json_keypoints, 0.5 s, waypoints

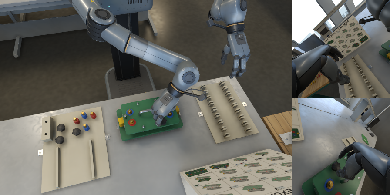R 657 43 118, 0 -1 -100, 43 -90 1, 22, tips 10 20 123, 26 75 125, 6 44 74, -13 41 65. L 557 341 239, 18 0 -98, -98 0 -18, 67, tips 16 -5 124, 27 -88 125, 6 -88 125, -13 -40 67. Base. Camera 941 -111 803, -50 14 -86, 25 97 2
{"right": {"points": [656.8, 44.0, 238.4, 647.4, 62.1, 118.2, 665.8, 23.8, 118.5], "thumb": [10.1, 20.1, 122.8], "index": [26.0, 74.6, 125.0], "middle": [5.6, 43.6, 73.7], "ring": [-13.2, 40.8, 64.6]}, "left": {"points": [535.6, 341.0, 356.9, 514.5, 340.6, 231.0, 600.1, 340.9, 246.7], "thumb": [16.5, -4.8, 123.6], "index": [27.3, -88.3, 124.8], "middle": [5.6, -88.2, 124.7], "ring": [-13.1, -40.4, 66.7]}, "base": [0.0, 0.0, 0.000]}

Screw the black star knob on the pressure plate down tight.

{"right": {"points": [659.5, 39.0, 237.3, 634.9, 43.2, 117.3, 683.1, 32.9, 117.2], "thumb": [15.5, 15.0, 123.5], "index": [26.8, 78.5, 125.2], "middle": [5.6, 43.9, 74.3], "ring": [-13.4, 40.7, 66.0]}, "left": {"points": [536.5, 339.0, 357.3, 515.2, 338.8, 231.4, 600.9, 339.0, 247.1], "thumb": [16.6, -4.9, 123.6], "index": [27.5, -88.3, 124.8], "middle": [5.6, -88.4, 124.7], "ring": [-13.1, -40.4, 66.8]}, "base": [0.0, 0.0, 0.001]}
